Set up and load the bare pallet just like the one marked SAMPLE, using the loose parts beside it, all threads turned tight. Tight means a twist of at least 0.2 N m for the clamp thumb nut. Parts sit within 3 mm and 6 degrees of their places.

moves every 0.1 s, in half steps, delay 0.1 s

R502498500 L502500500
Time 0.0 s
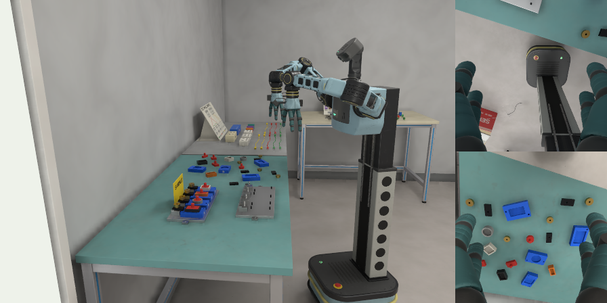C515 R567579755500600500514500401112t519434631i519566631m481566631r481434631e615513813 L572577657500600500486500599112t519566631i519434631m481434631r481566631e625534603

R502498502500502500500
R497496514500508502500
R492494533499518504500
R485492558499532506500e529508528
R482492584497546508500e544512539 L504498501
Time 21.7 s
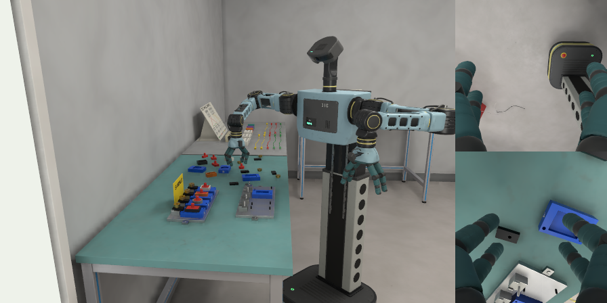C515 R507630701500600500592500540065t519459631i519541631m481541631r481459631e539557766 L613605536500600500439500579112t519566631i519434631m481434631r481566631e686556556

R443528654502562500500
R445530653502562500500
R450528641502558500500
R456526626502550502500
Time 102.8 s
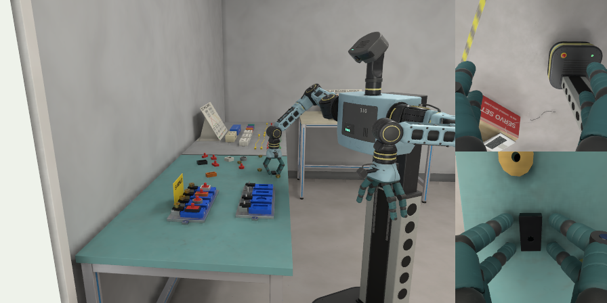C515 R559651721500600500400500495034t519475631i519525631m481525631r481475630e617548734 L609605490500600500462500593112t519566631i519434631m481434631r481566631e685556491

Rt500511500
Rt500501500i500498500m500497499r500502500
Rt500506498i500489497m500489496r500510497
Rt500513494i500479491m500478490r500521491
Rt500518492i500473487m500473487r500527487
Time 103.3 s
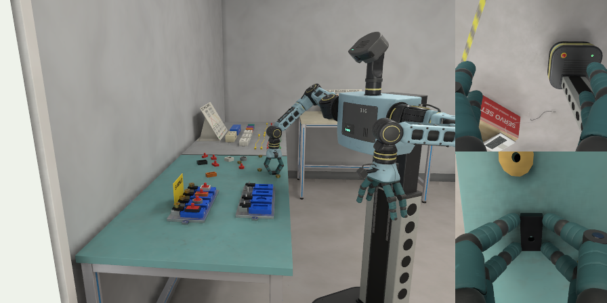C515 R559651721500600500400500495021t519482631i519519631m481518631r481481631e617548734 L609605490500600500462500593112t519566631i519434631m481434631r481566631e685556491

hold
hold
R500486498e512502500
R499468494500496500500t500516493
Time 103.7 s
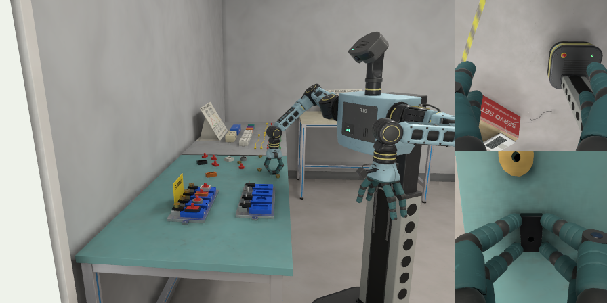C515 R559651721500600500400500495018t519483630i519517630m481517630r481483630e618548734 L609605490500600500462500593112t519566631i519434631m481434631r481566631e685556491

R492436476500490500500
R482410454500480500500
R465394422500466500500
R454394394500452500500
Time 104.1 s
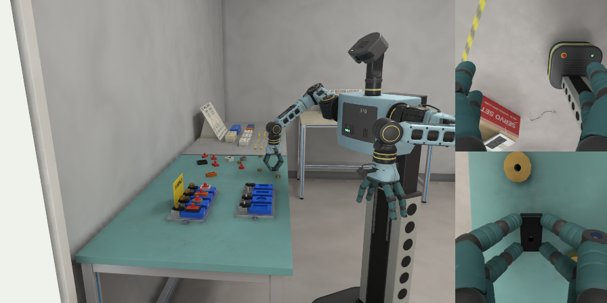C515 R557641717499600500401499488018t519483630i519517630m481517630r481483630e621547734 L609605490500600500462500593112t519566631i519434631m481434631r481566631e685556491

R444416372500442500500
R439442359500436500500
R435468354500434500500
R434486352500432500500
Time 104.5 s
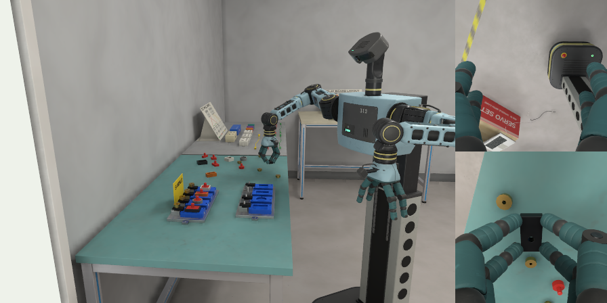C515 R548629696500600500409500458018t519483630i519517630m481517630r481483630e608550733 L609605490500600500462500593112t519566631i519434631m481434631r481566631e685556491

R434494350500432500500
R436498350500432502500
R437500348498432502500
R437504348498432502500e369546417
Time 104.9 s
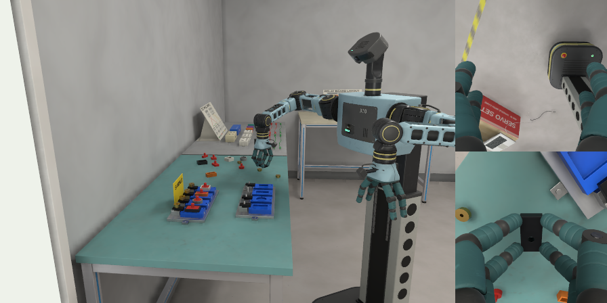C515 R539628676500600501428500431018t519483630i519517630m481517630r481483630e591556728 L608605490500600500462500593112t519566631i519434631m481434631r481566631e685556491

R437514348498432502500e374540401
R436524352500434502500
R440534363500438502500
R447536378500446502500
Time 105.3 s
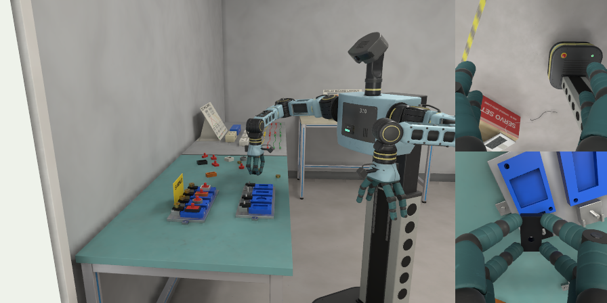C515 R527631648501600500462500407018t519483630i519517630m481517630r481483630e567565709 L608605490500600500462500593112t519566631i519434631m481434631r481566631e685556491

R463532406500458502500
R475524436499470504500
R486514465
Rt499515494i500474487
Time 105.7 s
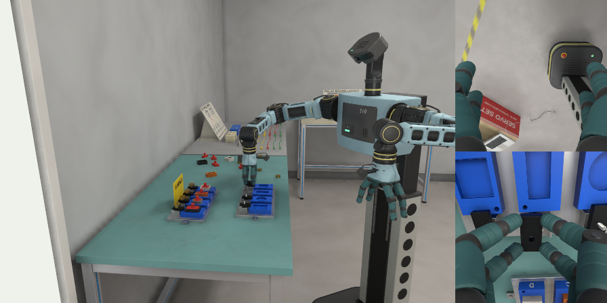C515 R521636633500600501484501401018t519483630i519517630m481517630r481483630e560569698 L608605490500600500462500593112t519566631i519434631m481434631r481566631e685556491

hold
hold
R500500502
hold
R502500502498500500500
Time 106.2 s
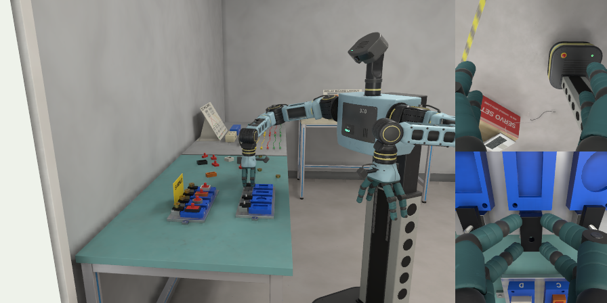C515 R520636632499600500486500401018t518483630i519517630m481517630r481483630e559569697 L609605490500600500462500593112t519566631i519434631m481434631r481566631e685556491

R502502502
R502506502496498499500
R500510502
R500510502
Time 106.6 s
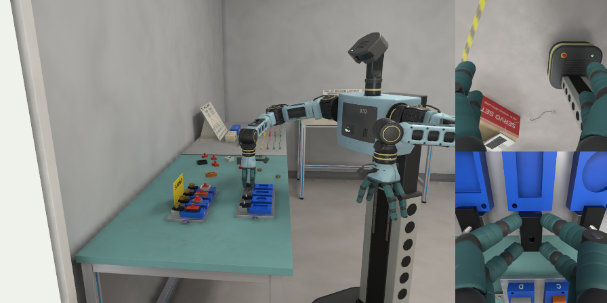C515 R520637632500600499487499401018t518483630i519517630m481517630r481483630e560569697 L609605490500600500462500593112t519566631i519434631m481434631r481566631e685556491

R502512502
R502514502
R502516502
R502518500
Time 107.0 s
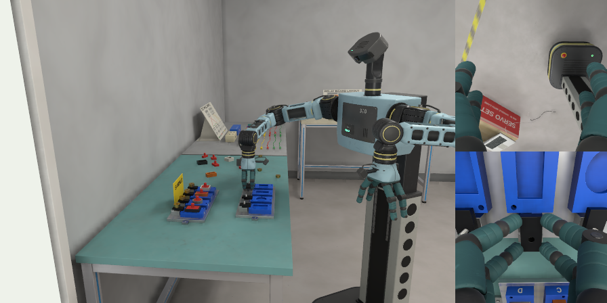C515 R520640632500600498487498401018t518483630i519517630m481517630r481483630e560570697 L609605490500600500462500593112t519566631i519434631m481434631r481566631e685556491

R502518500
R502516500
R502510502
hold
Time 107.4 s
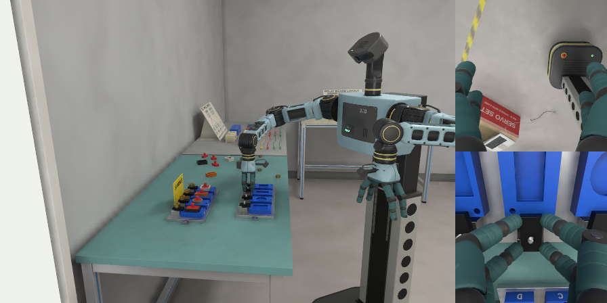C515 R520642632500600498487498401018t518483630i519517630m481517630r481483630e560571697 L609605490500600500462500593112t519566631i519434631m481434631r481566631e685556491

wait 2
Rt500511496i500480491m500480491r500520491
Rt500504499i500493498m500493498r500507498
R502500500t500499500i500501500m500501500r500499500
Rt500497500i500503500m500503500r500497500
